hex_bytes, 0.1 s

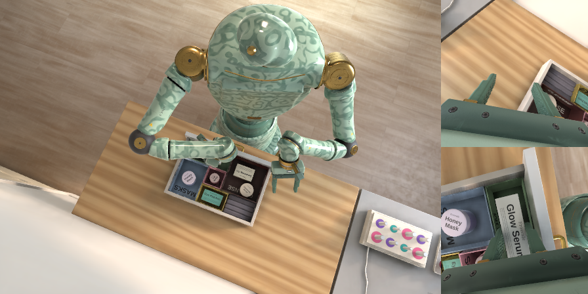R -59 1249 289, -33 94 13, 36 0 93, 39. L 235 1156 134, 2 77 -64, -100 0 -3, 69. Base. Camera 2094, -1 97 25, 100 1 0

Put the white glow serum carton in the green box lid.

7D6802851800800800AE48008008008008008005E9800800800
